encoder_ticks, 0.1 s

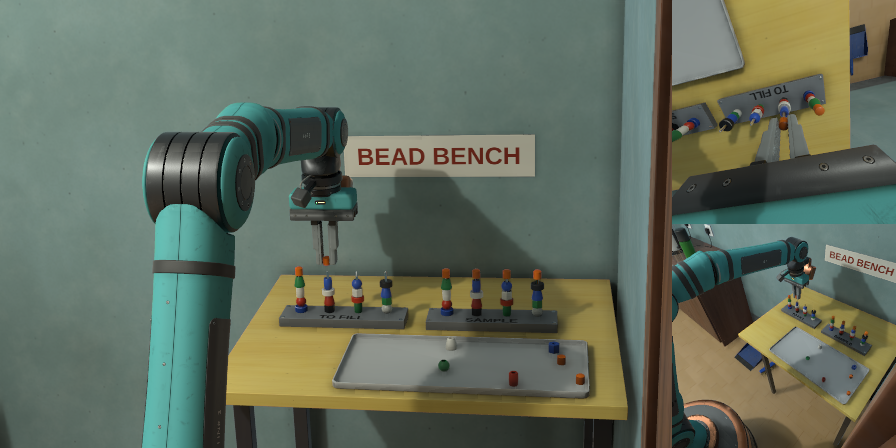R joints 22 17 84 0 78 -3, 778 -284 120, 0 0 -100, 32 95 0, 13. Camera -1025 -99 757, 95 -11 -30, -13 -99 -5
2294,2246,3006,2048,2937,2013,13

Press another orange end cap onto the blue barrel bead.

2294,2246,3006,2049,2936,2013,9
